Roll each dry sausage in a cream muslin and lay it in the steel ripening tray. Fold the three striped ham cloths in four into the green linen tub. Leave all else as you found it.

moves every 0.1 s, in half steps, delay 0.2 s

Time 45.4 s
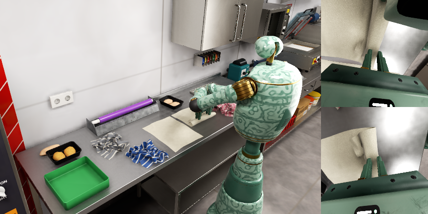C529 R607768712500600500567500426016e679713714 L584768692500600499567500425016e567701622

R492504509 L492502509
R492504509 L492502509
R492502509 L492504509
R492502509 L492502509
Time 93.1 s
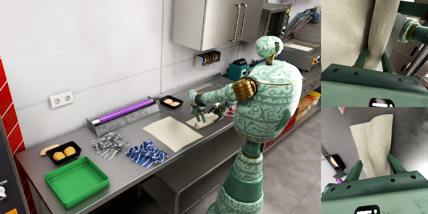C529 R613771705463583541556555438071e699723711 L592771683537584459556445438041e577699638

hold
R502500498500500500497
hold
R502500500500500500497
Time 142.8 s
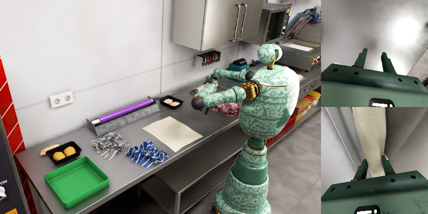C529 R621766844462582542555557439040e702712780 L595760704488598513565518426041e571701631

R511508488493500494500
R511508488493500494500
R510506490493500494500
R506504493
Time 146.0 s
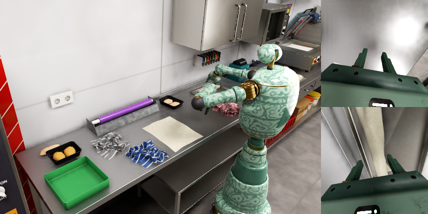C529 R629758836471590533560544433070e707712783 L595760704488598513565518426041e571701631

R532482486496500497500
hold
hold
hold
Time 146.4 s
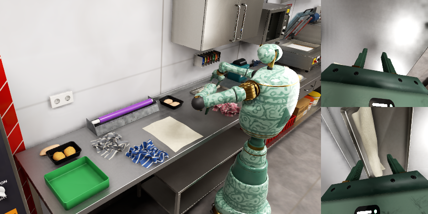C529 R636754832473591531560542432070e717712786 L595760704488598513565518426041e571701631

R523490488496500499496
R547480479495502497500
R563482474493502496500
R565490475493502494497
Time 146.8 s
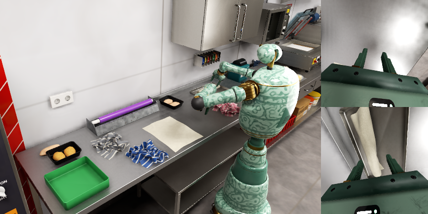C529 R638753832473592530561540431066e718712787 L595760704488598513565518426041e571701631

R568498477491502494500
R572500478491502492500
R576500479489502492500
R580500480489502492500
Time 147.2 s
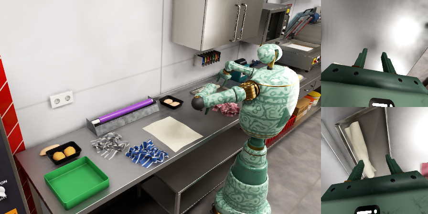C529 R653751826477594526561534428063e731712789 L595760704488598513565518426041e571701631

R581500482489502494500
R583502483489502492497
R583502483489502492500
R583500483491502492500
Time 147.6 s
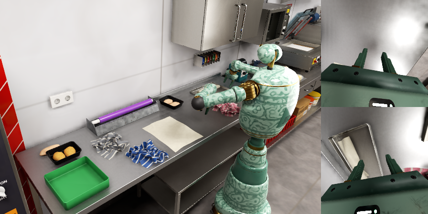C529 R669751822482596520561527426062e744711789 L595760704488598513565518426041e571701631

R583500485491502492500
R583500485489502492497
R581500484489502492500
R577500483491502492500
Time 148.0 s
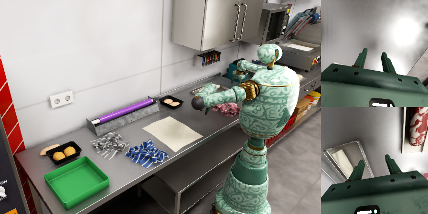C529 R686751819488598514561519423057e758707788 L595760704488598513565518426041e571701631

R573500483491502494500
R571500482491502494500
R567504481491500492500
R561510480491500492497
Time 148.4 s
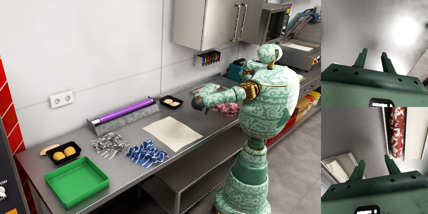C529 R701751816492599508561511422057e771701785 L595760704488598513565518426041e571701631

R559520482491500492500
R555526483493500494500
R550528484493500494500
R544526485495500495500
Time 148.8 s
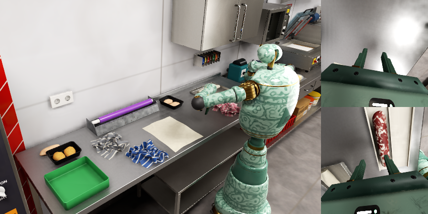C529 R714754812498600503561503421054e780695781 L595760704488598513565518426041e571701631

R527516489
hold
hold
R500500500
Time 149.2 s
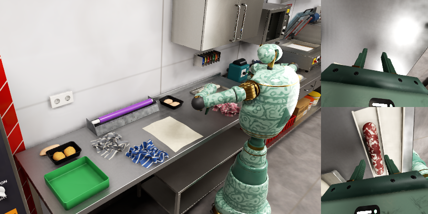C529 R721759809500600500561500421054e784691778 L595760704488598513565518426041e571701631

R500502500
R500508498
R500516498
R500522498
R502524498
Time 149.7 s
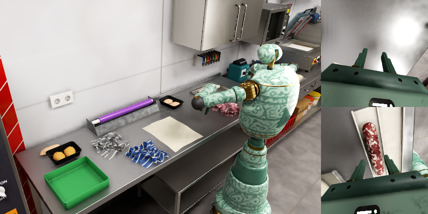C529 R721759809500600500561500421054e784691778 L595760704488598513565518426041e571701631

R502526498
R502528498
R500528498
R500526498
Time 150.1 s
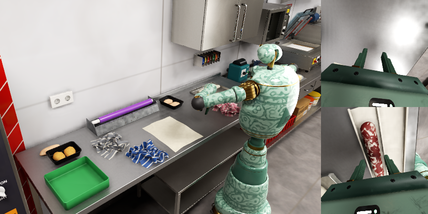C529 R721765809500600500561500421054e784693778 L595760704488598513565518426041e571701631

R500522498
R502518498
R502512498
hold
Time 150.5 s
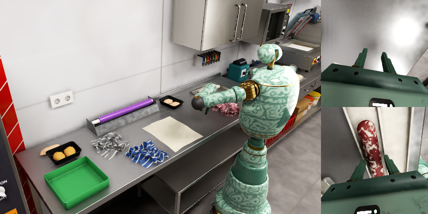C529 R721770809500600500561500421054e783695778 L595760704488598513565518426041e571701631

R500500500
R500500500500500500497
hold
R500498500500500500497
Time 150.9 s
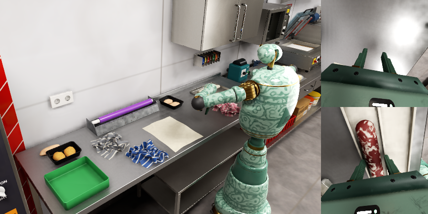C529 R722772809500600500561500421054e783696778 L595760704488598513565518426041e571701631

hold
hold
R500500498500500500497
hold
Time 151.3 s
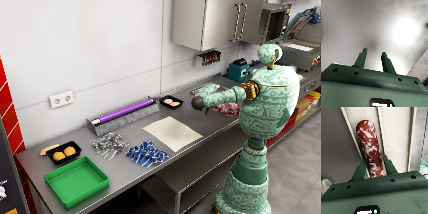C529 R722772809500600500561500421048e783696778 L595760704488598513565518426041e571701631

R500500498500500500497
hold
R500498500500500500497
hold
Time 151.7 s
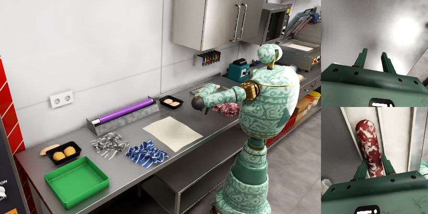C529 R722772809500600500561500421042e783696778 L595760704488598513565518426041e571701631

R500500500500500500497
hold
R500500500500500500497
hold
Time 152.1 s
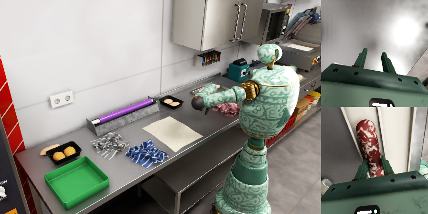C529 R722772809500600500561500421037e783696778 L595760704488598513565518426041e571701631

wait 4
R500496500 L500496500
R500484500e500486498 L500484500e500482498
R500466500e501470496 L500466500e502464498
R500450498e503458496 L500450498e504450499
R500440498e503454496 L501444496e502448498
R500442500e503456496 L500446500e502450498
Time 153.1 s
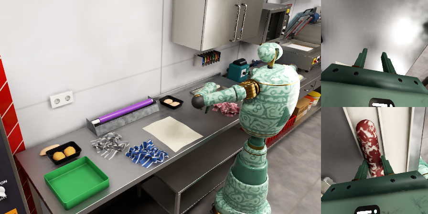C529 R721768809500600500561500421037e783693778 L595756704488598513565518426041e571698631

R500450500e503460496 L500452500e502452498
R500456498e501462496 L500456500e502454498
R500456500e500462498 L500458498e502456498
R500458500e500462498 L500458500e502458498
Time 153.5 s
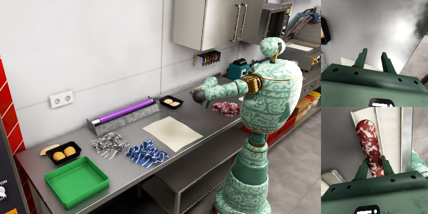C529 R722757809500600500561500421037e784684777 L595746704488598513565518426041e572687630

R500464498e500466498 L500466500e504462499
R500476498e498472498 L500478500e504470499
Re498488500
hold
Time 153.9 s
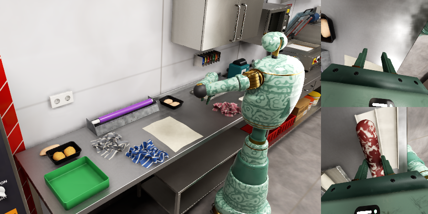C529 R722749809500600500561500421037e783676777 L595737704488598513565518426041e572678630

hold
L500496500
hold
B500501500
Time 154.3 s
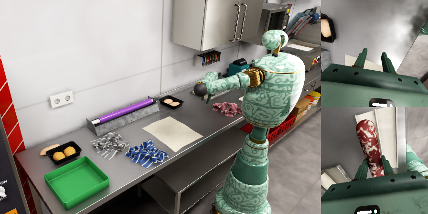C529 R722748809500600500561500421037e783675776 L595737704488598513565517426041e573677630

B499504500
B499509500
B498515500
B498520500
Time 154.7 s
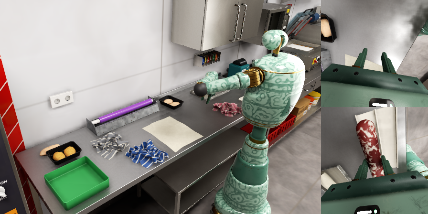C529 R721748809500600500561500421037e783675776 L595736704488598513565518426041e572677630

B497525500
B496530500
B496535500
B495538500
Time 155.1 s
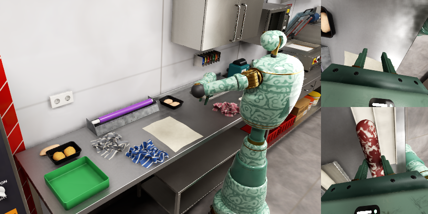C529 R717748804500600500561500421037e778675770 L591736699488598513565518426041e567677624

B495542500
B494546500
B494549500
B494551500
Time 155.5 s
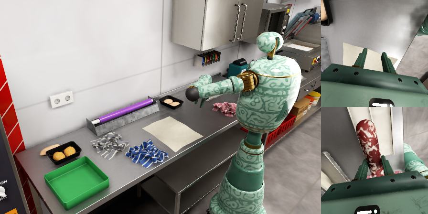C529 R706748791500600500561500421037e768675758 L580736686488598513565518426041e557677612

B494554500
B493556500
B493556501
B493557501
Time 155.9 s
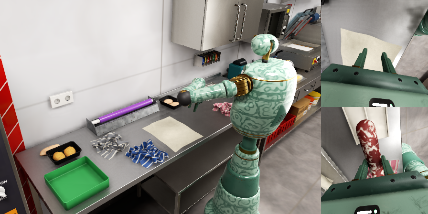C529 R692748775500600500561500421037e753675742 L566736670488598513565518426041e543677596

B493557500
B493557500
B493556500
B493554500
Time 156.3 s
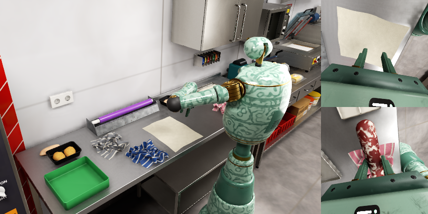C529 R678748759500600500562500421037e738675724 L552736654488598513565518426041e527677578

B493552500
B494550500
B495547500
B495543500
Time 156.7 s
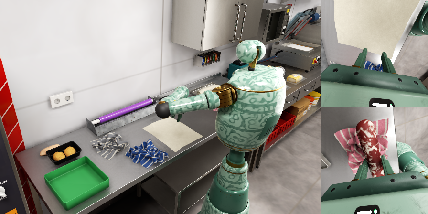C529 R663748741500600500562500421037e723675707 L536736636488598513565518426041e512677560

B495541500
B495536500
R502498500 B496532500
B497527500
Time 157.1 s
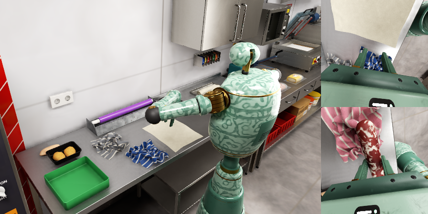C529 R648748725500600500562500421037e710675693 L522736620488598513565518426041e500677546

B497522500
B498517500
B499511500
B499506500
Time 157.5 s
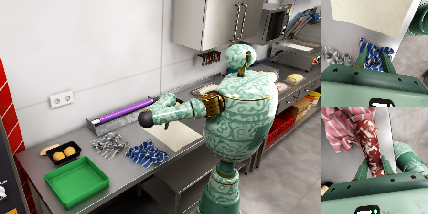C529 R641748716500600500562500421037e703675684 L514736611488598513565518426041e492677537

hold
hold
hold
hold
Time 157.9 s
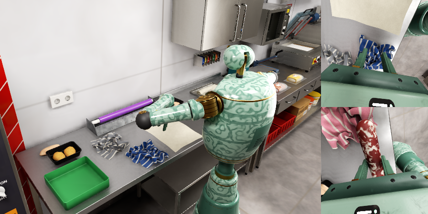C529 R639748714500600500562500421037e701675682 L513736609488598513565518426041e490677535

hold
R483498484 L500502498
R465498470 L502504498498500500497
R453498462500498500500 L502506498498500498500
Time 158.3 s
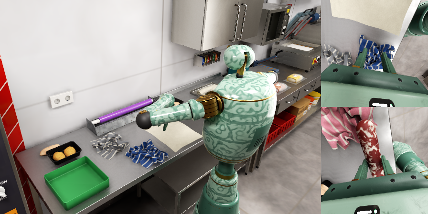C529 R639748714500600500562500421037e701675682 L513736609488598513565518426041e490677535

R449498459 L502506498498500498500
R449498459 L502508498498500498500
R448498456 L504508499
R446500456 L504506499498500498500
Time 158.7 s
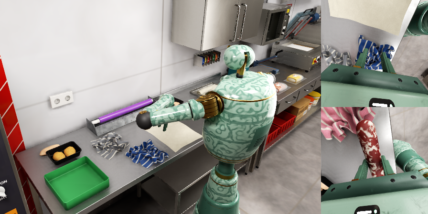C529 R631748707500600500562500422037e697679683 L513738609489599512566516426038e490677535

R444500456500498500500 L505506497
R442500455 L503508496498500498500
R440502453 L503510496496500499500
R440502453500498502500 L502508498496500499500
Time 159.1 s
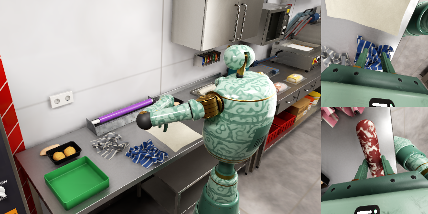C529 R619748698500600500562500422037e689685685 L514739609491599511566514426038e490678536

R440502455 L504508499498500498500
R440504453 L504508499498500498500
R438504452500498500500 L505508497498500498497
R438504452 L504508499496500497497
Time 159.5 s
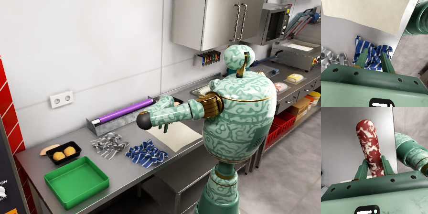C529 R608749690500600500563500423037e679692686 L514741608492599509566512426038e491679537

R438504454 L504510499
R438506454 L504510499498500498500
R440506455 L505508497498500498500
R440506455500498502500e433526486 L502508498498500498500
